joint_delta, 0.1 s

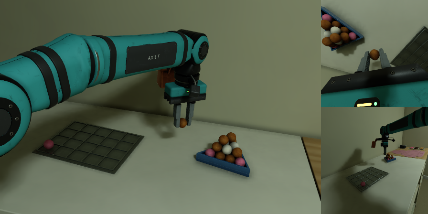R joints 3 25 71 0 84 -61, 902 -44 126, 0 1 -100, -84 54 0, 27. Camera 166 -444 558, 76 50 -42, 56 -83 5

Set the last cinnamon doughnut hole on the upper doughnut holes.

R544544431495527416499
